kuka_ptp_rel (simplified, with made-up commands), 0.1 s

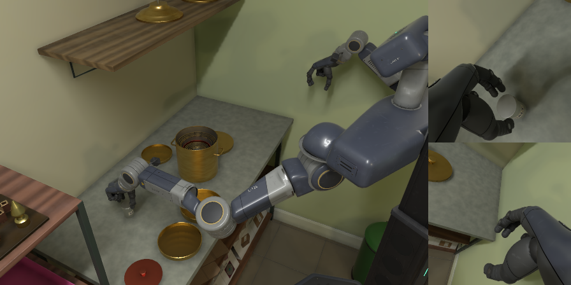R joints 53 79 -53 92 68 -91 14, 544 -268 288, 0 0 -100, 97 25 0, 54, tips 15 12 125, 24 81 125, 6 81 125, -10 40 66, -21 39 59. L joints 68 69 -70 48 66 -53 -7, 559 607 71, 0 0 -100, -95 -32 0, 45, tips 15 -17 124, 24 -77 125, 6 -77 125, -10 -41 64, -21 -39 58. Torso joints 525. Base. Camera -377 813 970, 69 -42 -58, -53 -85 -1

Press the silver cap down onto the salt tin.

R: GRIP(53.9)
L: GRIP(45.7)
L: SET_ring({ring_x 0.1, ring_y 0.2, ring_z 1.0})
